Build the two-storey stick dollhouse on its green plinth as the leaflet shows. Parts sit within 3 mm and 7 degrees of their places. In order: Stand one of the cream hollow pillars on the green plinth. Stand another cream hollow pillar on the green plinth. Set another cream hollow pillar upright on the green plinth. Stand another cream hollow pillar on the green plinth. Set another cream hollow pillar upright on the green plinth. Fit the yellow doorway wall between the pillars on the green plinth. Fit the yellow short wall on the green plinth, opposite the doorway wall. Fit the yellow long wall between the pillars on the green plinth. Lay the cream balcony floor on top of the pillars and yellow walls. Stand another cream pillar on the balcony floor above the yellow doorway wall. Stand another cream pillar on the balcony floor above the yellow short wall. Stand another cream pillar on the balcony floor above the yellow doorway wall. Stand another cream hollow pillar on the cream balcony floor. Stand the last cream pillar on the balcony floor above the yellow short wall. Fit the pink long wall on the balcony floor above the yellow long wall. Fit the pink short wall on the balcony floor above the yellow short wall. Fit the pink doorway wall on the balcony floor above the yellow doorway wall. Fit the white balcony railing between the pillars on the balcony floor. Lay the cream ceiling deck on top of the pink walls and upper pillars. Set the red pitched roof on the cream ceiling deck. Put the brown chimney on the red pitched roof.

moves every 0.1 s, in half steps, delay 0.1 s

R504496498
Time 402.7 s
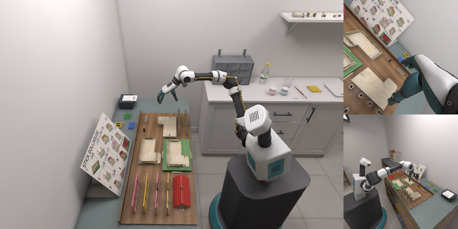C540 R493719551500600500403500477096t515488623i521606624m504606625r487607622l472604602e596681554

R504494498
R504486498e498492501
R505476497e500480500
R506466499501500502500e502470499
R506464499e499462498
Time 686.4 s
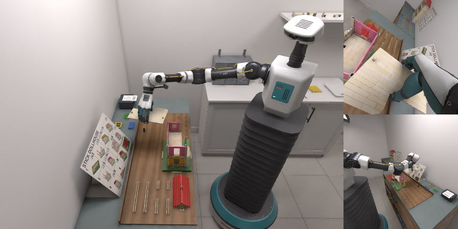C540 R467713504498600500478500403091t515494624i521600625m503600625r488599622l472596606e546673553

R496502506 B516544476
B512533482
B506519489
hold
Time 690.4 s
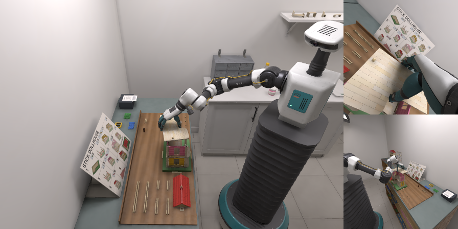C540 R498716481498600498401498486091t515494624i521600626m504600626r488599622l472596606e573690547

R523520498500516500500
R513518499500508500500
R505512497
hold
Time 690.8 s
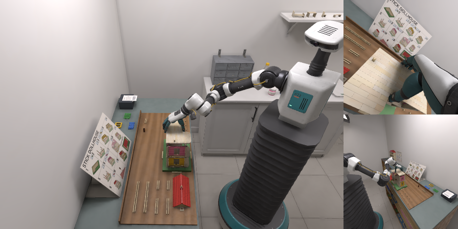C540 R503721481498600498400498498091t516494624i521600626m503599625r487599622l472596606e577697544

hold
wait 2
R502496499
R501498497502500499500
R500502496
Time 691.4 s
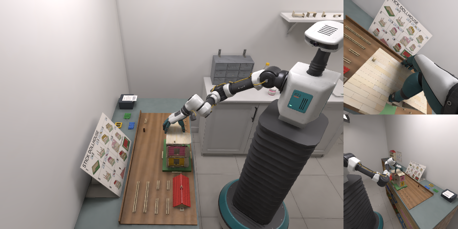C540 R503722481498600498400498498091t516494624i521600626m503599625r487599622l472596606e577698543

R499506494503498501500
R501506497
R501504497
R502502499
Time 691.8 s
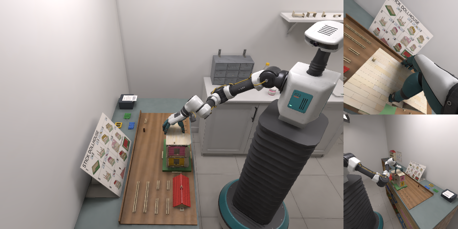C540 R503724480498600499400498498091t516494624i521600626m503599625r487599622l472596606e578701541

R502504499
R502506499
R504508498t499521502i500487502r501497500
R504508498
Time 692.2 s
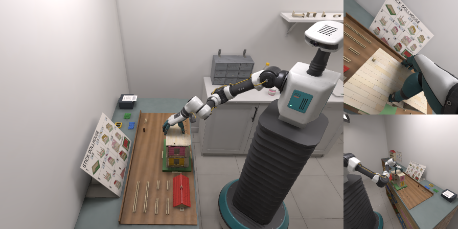C540 R503725480498600499400498498091t516494624i521600626m503599625r487599622l472596606e579702540

hold
R502500499
hold
hold
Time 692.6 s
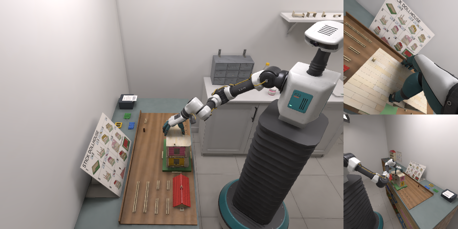C540 R503727480498600499400498498091t515494624i521600626m503600625r488599622l472596606e579703540

hold
hold
R498498496
hold
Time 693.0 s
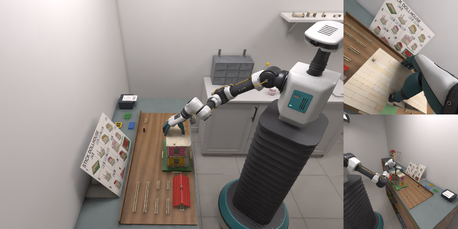C540 R503727480498600499400498498091t515494624i521600626m503599625r488599622l472596606e579702540

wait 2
R502498499500500500500t500512502i500493501m500498500r500498500
Rt500501500i500499500m500499500r500499500
Rt500498500i500502500m500502500r500502500l500502499
Rt500497499m500504500r500504500l500503498
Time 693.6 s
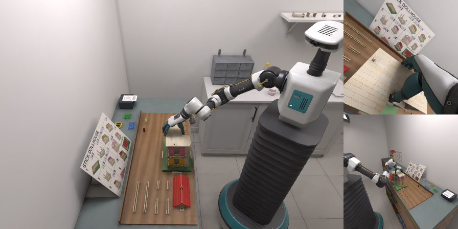C540 R502727480498600499400498498092t515493624i521600625m503600625r488599621l472596606e579703540

Rt500496499i500504499m500506500r500506500l500506497
Rt500496499i500504499r500506500
Rl500504498
Rt500500501m501501500
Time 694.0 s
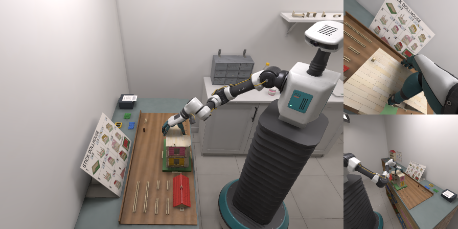C540 R502727480498600499400498498096t515488623i521605624m503605625r488605622l472603603e579703540

hold
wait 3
R501494497
R501492497
R502486499
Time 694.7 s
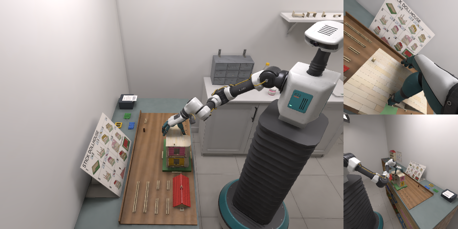C540 R502727480498600499400498498096t515488623i521606624m504606625r488607622l472604602e579703539

R504476498
R504462498
R502446499
R501446497
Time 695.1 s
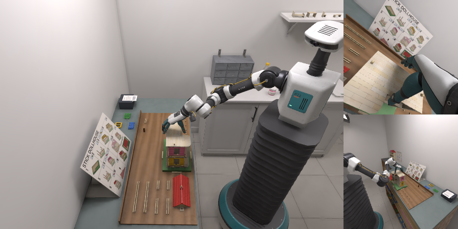C540 R503721480498600499400498498096t515488623i521606624m504606625r488607622l472604602e578701540

R501468497
hold
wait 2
R502496499i499500500m500495500r500499500
Ri497500500m500471496r500482501l500495503
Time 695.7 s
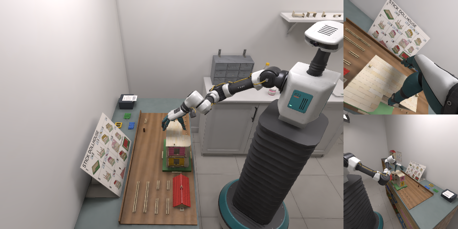C540 R502716480498600499400498498096t515488623i521606624m504606625r488607622l472604602e575697541

Ri495500500m501446476r500452490l502469506
Ri495499500m502450458r502438461l506441489
Rm501472457r502458450l506444460
Rm501491478r502485459l505471455
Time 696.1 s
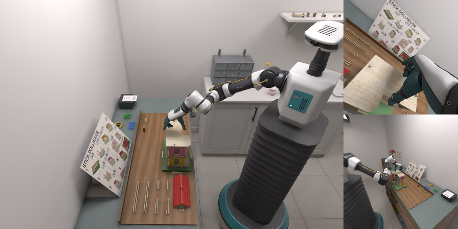C540 R502716480498600499400498498076t515488623i517606624m505552601r488555608l474566607e575697541

Rm500498493r501498485l501495473
Rm500499496r500500498l499503491
Rt500504501i500496501r500500497l500502495
R501498493t500512501i500489501
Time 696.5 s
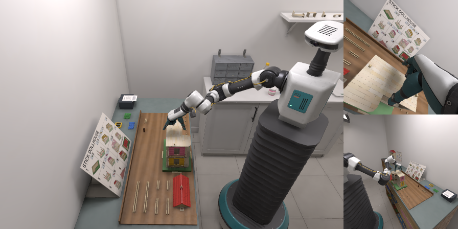C540 R502716480498600499400498498072t515488623i515605624m506544577r490540570l479539563e575697541

R502498486t500514501i500487501
R501496473501502502500t500513500i500487500
R500496462t500512500i500487500
R502498448500502500500t500513500i500487500
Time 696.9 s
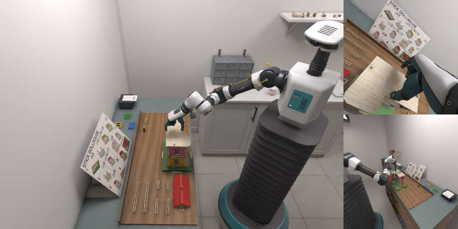C540 R502716478498600499400498498049t515503624i515590625m506543575r490540566l478540559e575701535

R502498439501504502500t500513500i500488500
R503500430t500511500i500488500
R505504425501504502500t500509500i500495500
R506510422499508503500t500503500i500495500
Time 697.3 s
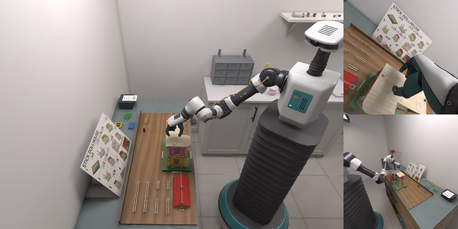C540 R502716466497600499400497500026t515518624i515574625m506543575r490540566l478539559e579711512

R510516422499510503500t500502500
R515532420500510504500
R522546419502510504500t501511498i501489498m500500498r500501498l501500499
R524562420501510502500t500503499i500497499m500501500r500501500l501500500
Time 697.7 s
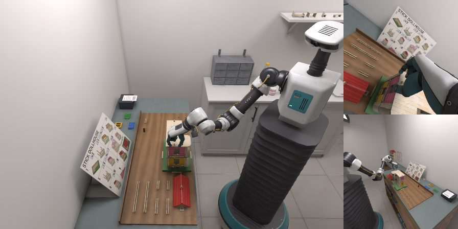C540 R503721449496600499400496507019t515522625i515570625m506543574r490540566l478539559e585714490

R525572422499508503500t499499500i499502500
R526580428499506503500t499496501m500500501r500500501
R527582430499504503500
R526580433
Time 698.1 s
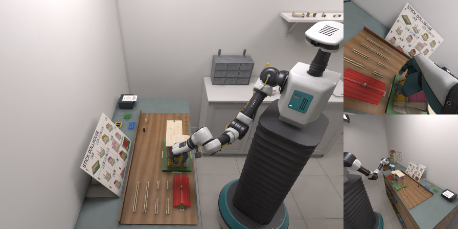C540 R508736433494600500401494512016t515525624i515568625m506544574r490541566l479540559e595715476

R524574438499502503500
R519562451
R515550466
R509536482499500503500
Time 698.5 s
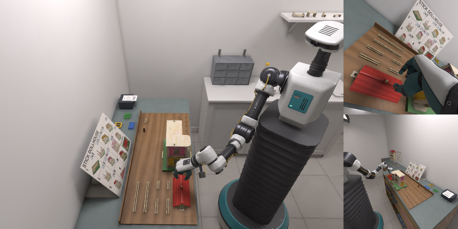C540 R512752420493600500401493514017t515524624i515569625m506543574r490540566l479540559e601714468

R505524491
R504512498
hold
hold
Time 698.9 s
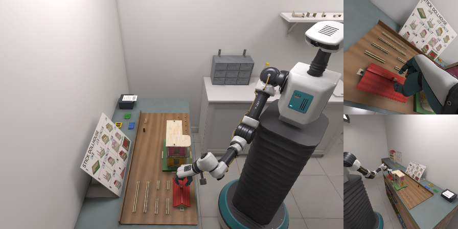C540 R512758417492600500401492514017t515524624i515569625m506543574r490540566l479540559e601713467

hold
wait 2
R503494501
hold
hold
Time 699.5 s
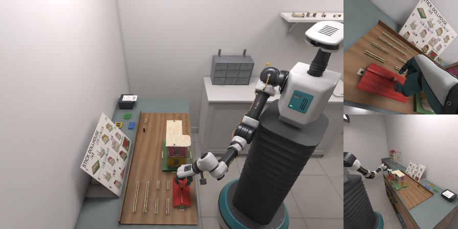C540 R513758417492600500401492514017t515524624i515569625m506543574r490540566l479540559e601714467

hold
R502518504
R500538504
R504542503
R506526499
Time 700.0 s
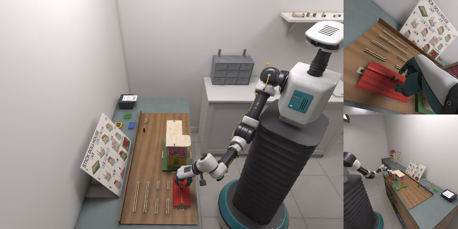C540 R512763418493600500401493514017t515524624i515569625m506543574r490540566l479540559e601714467

R508512498
hold
R503498501
hold
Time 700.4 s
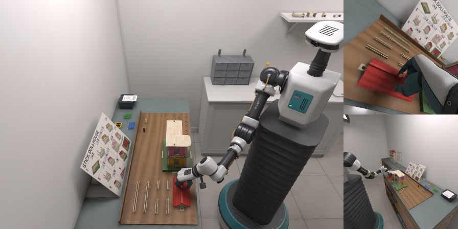C540 R513767417492600500401492514017t515524624i515569625m506543574r490540566l479540559e601714467

Rt500504500i501498500
Rt500507499i502495499
Rt501510498
Rt501510498i501495499
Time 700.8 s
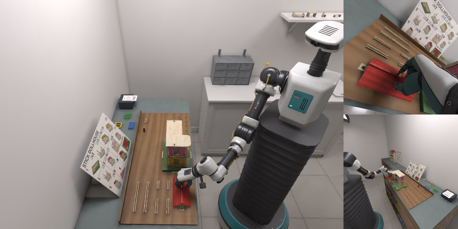C540 R513767417492600500401492514008t515531624i517565624m506543574r490540566l479540559e601714467

Rt501509498i501495499
Rt501508499i501495499
Rt501508498i501495499
Rt500510497i501495499
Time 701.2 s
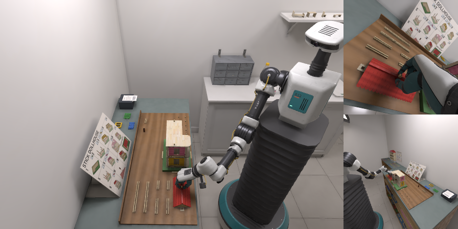C540 R513767417492600500401492514001t516537623i518563624m506543574r490540566l479540559e601714467

hold
hold
R503482501t501508497i501494498
R503466501
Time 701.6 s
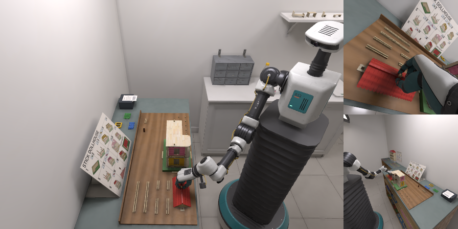C540 R513766418492600500401492514000t516539622i519564625m506543574r490540566l479540559e602714468

R500442500501500502500
R497420499
R493398499501500502500
R489390501501500502500
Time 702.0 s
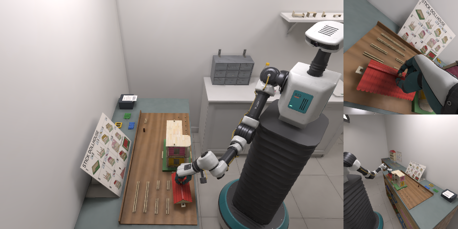C540 R512751418491600500401491514000t516540622i519564625m506543574r490540566l479540559e601713467

R486384504
R488384508501500502500
R488384512
R488386517
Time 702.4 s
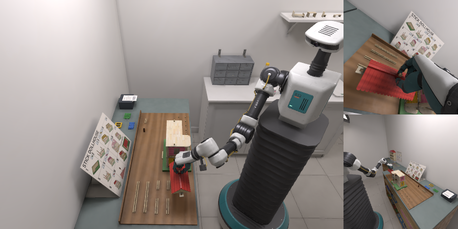C540 R509728419490600500401490514000t516540622i519564625m506543574r490540566l479540559e596709464

R488392532501500502500
R490402549
R493424574501500502500
R496446590501500502500
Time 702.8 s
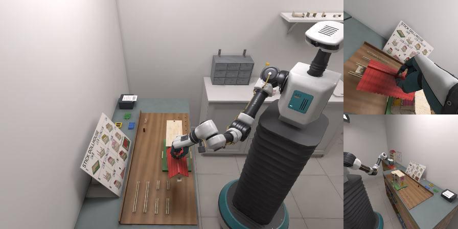C540 R506710427489599500402489514000t516540622i519564625m506543574r490540566l479540559e591705464

R498468605501500502500
R496480610
R496488610501500502500
R497490607
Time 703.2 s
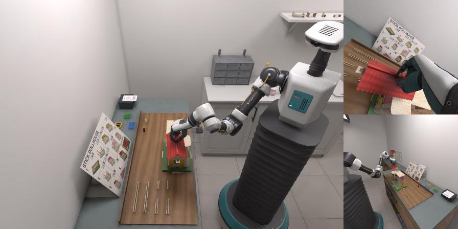C540 R505704449488599501402488514000t516540622i519564625m506543574r490540566l479540559e585710479

R500494599
R500496590501502502500
R500500575
R499502569
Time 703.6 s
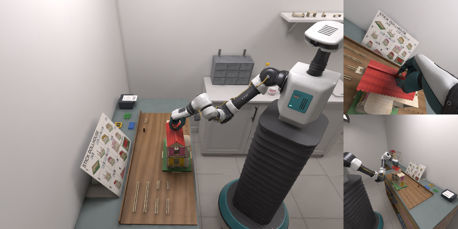C540 R504704469487599501402487514000t516540622i519564625m506543574r490540566l479540559e579711506

R500504557
R501506550
R500510538499500503500
R501512526
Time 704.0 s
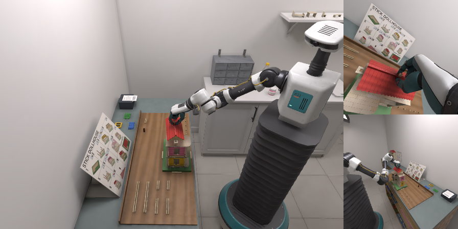C540 R504706481486599501402486514000t516540622i519564625m506543574r490540566l479540559e576703531

R501514513
R502516504
R502510499
hold
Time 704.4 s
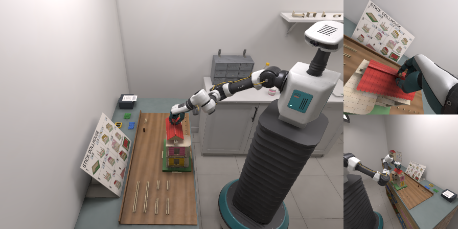C540 R504710484486599501402486514000t516540622i519564625m506543574r490540566l479540559e576697543

hold
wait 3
R502498495
R501498493
hold
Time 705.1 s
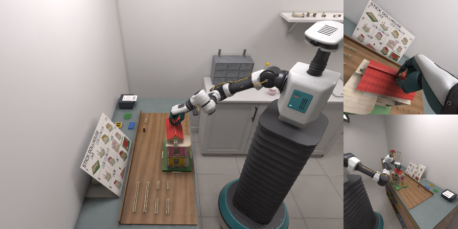C540 R504710484486599501402486514000t516540622i519564625m506543574r490540566l479540559e576697543

hold
hold
R502502499499510498500
R503506496499518498500
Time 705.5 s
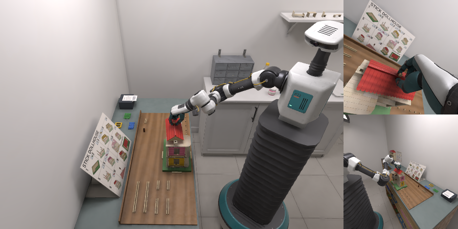C540 R504710484486599501402486515000t516540622i519564625m506543574r490540566l479540559e576698542

R504504494499514498500
hold
hold
hold
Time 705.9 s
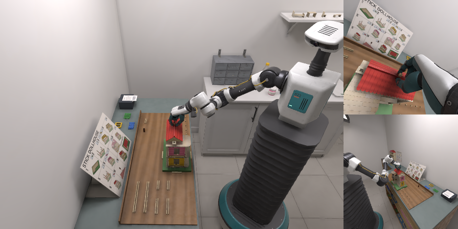C540 R504711483487599501403487523000t516540622i519564625m506543574r490540566l479540559e578704534

hold
hold
hold
R504498498
hold
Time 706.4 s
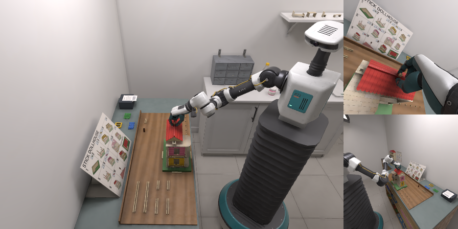C540 R504711483487599501403487523000t516540622i519564625m506543574r490540566l479540559e578704534

R502500499
R502500499
R502500499
R504502498
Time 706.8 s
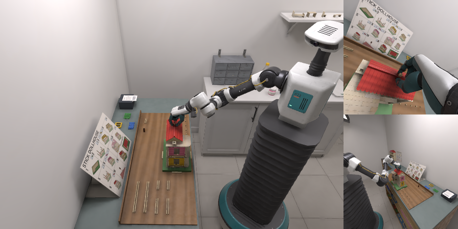C540 R504712484487599501403487523000t516540622i519564625m506543574r490540566l479540559e578704535

R503506496
R503508496
R502508499
R502508499
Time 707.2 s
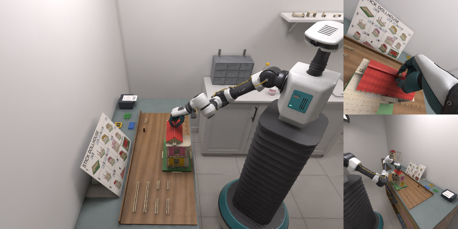C540 R504713483487599501403487523000t516540622i519564625m506543574r490540566l479540559e579705535

R502508499
hold
R501500497
hold
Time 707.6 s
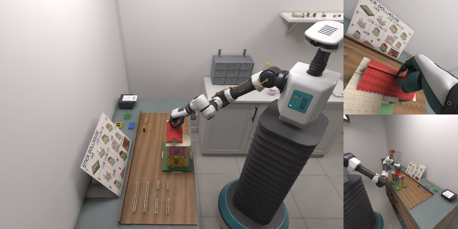C540 R504715484487599501403487523000t516540622i519564624m506543574r490540566l479540559e579705535

hold
Ri500494498
Rt500503499i500497499
R502496499t500499500i500501500
R504492498t500497500i500502500
R504480498t500497500i500503500
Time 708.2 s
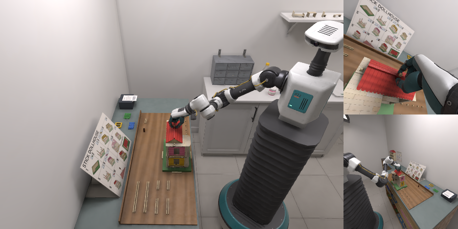C540 R504715484487599501403487523000t516539622i519565624m506543574r490540566l479540559e579705535

R501466497501498502500
R495458498500494500500t500493501
R489460501499490498500t500491502i498499501
R480464500500486496500t500491502i497500501
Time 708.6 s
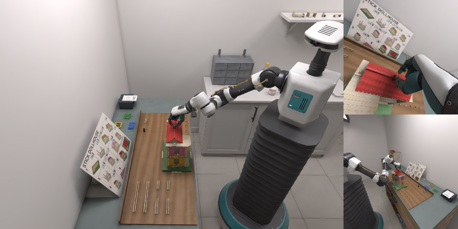C540 R503709484487599501403487520007t516533623i519568625m506543574r490540566l479540559e575699538

R474472501500480496500t499494501
R464482499500474496500i498501500
R458490500501472497500t500498500
R455498499499472498500i499501500
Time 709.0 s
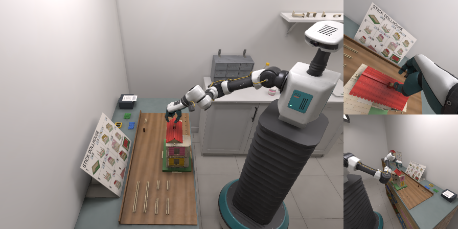C540 R497705484490600500401490505015t515526624i516568625m506543574r490540566l479540559e571688545

R456506496499474498500t500499500
R461514496499476498500
R464518495499480498500
R470514497502484499500
